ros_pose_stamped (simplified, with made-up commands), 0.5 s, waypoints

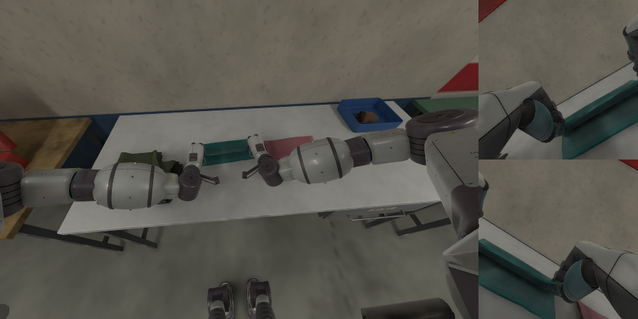R 677 -116 854, 59 8 -80, 80 5 60, 0, tips 20 47 154, 30 62 155, 9 61 154. L 656 128 855, 60 -1 -80, -80 -4 -60, 0, tips 20 -47 154, 30 -62 155, 6 -59 153. Base. Head -6 54. Camera 156 -7 1486, 58 -6 -81, -10 -100 0
right_pose: {position: {x: 0.6768, y: -0.1156, z: 0.8541}, orientation: {x: 0.645, y: 0.696, z: 0.242, w: 0.201}}
right_gripper: {position: 0.0000}
right_thumb: {thumb_x: 0.0203, thumb_y: 0.0467, thumb_z: 0.1535}
right_index: {index_x: 0.0300, index_y: 0.0615, index_z: 0.1546}
right_middle: {middle_x: 0.0091, middle_y: 0.0614, middle_z: 0.1541}
left_pose: {position: {x: 0.6562, y: 0.1284, z: 0.8546}, orientation: {x: -0.683, y: 0.657, z: -0.234, w: 0.215}}
left_gripper: {position: 0.0000}
left_thumb: {thumb_x: 0.0205, thumb_y: -0.0469, thumb_z: 0.1540}
left_index: {index_x: 0.0301, index_y: -0.0623, index_z: 0.1548}
left_middle: {middle_x: 0.0056, middle_y: -0.0587, middle_z: 0.1532}
base: {forward: 0.0000, left: 0.0000, turn_left: 0.000}
head: {pan: -0.100, tilt: 0.951}

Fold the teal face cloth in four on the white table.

right_pose: {position: {x: 0.6661, y: -0.1168, z: 0.8455}, orientation: {x: 0.639, y: 0.689, z: 0.265, w: 0.216}}
right_thumb: {thumb_x: 0.0260, thumb_y: 0.0852, thumb_z: 0.1355}
right_index: {index_x: 0.0277, index_y: 0.0356, index_z: 0.1414}
right_middle: {middle_x: 0.0067, middle_y: 0.0495, middle_z: 0.1472}
left_pose: {position: {x: 0.6440, y: 0.1282, z: 0.8465}, orientation: {x: -0.678, y: 0.652, z: -0.251, w: 0.228}}
left_thumb: {thumb_x: 0.0263, thumb_y: -0.0870, thumb_z: 0.1355}
left_index: {index_x: 0.0281, index_y: -0.0358, index_z: 0.1422}
left_middle: {middle_x: 0.0066, middle_y: -0.0488, middle_z: 0.1477}
base: {forward: 0.0000, left: -0.0002, turn_left: 0.000}
head: {pan: -0.097, tilt: 0.949}
